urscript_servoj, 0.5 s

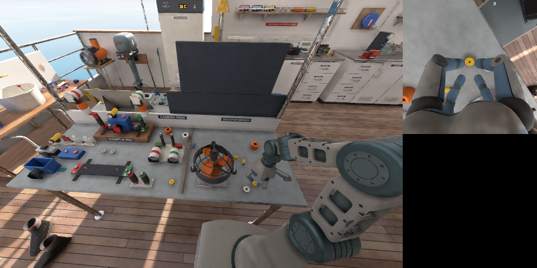R joints 60 -78 5 136 1 38 -82, 397 -62 67, 1 -1 -100, -17 98 -1, 36, tips 0 -28 157, 28 0 157, 0 28 157, -28 0 157. Torso joints 583. Base. Head 9 45. Camera 21 176 737, 70 11 -71, 16 -99 0
servoj([1.0479, -1.3689, 0.0951, 2.3803, 0.0098, 0.6627, -1.4301])
rq_move(197)
set_thumb([0.000, -0.028, 0.157])
set_index([0.028, 0.000, 0.157])
set_middle([0.000, 0.028, 0.157])
set_ring([-0.028, 0.000, 0.157])
set_torso([0.583])
set_base([0.000, 0.000, 0.0000])
set_head([0.1620, 0.7850])

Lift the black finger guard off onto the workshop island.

servoj([0.8708, -1.3880, -0.1376, 2.1543, 0.0092, 1.1243, -1.0461])
set_index([0.028, 0.000, 0.158])
set_middle([0.000, 0.027, 0.157])
set_ring([-0.027, 0.000, 0.157])
set_base([0.000, 0.000, 0.0001])
